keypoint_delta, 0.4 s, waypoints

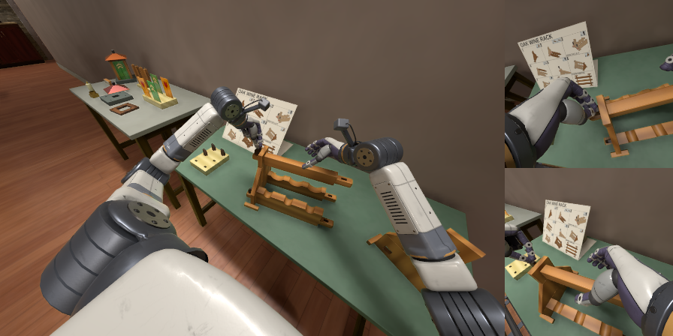R 193 378 450, -61 75 24, 36 -1 93, 75, tips 15 2 125, 21 93 126, 4 92 126, -12 92 122, -28 95 107. L 22 385 532, 26 95 -15, -28 -7 -96, 0, tips 17 -42 124, 24 -50 125, 6 -53 127, -10 -43 56, -22 -42 51. Base. Head 40 44. Camera 1422, 0 69 72, 100 0 0

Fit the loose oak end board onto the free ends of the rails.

R575490467496496468487498503t500492500i500506500m500508500r500508500l500505498 L504515503496499494496501494t500486495i498506498m500511495r500500500l501501501 B500500500
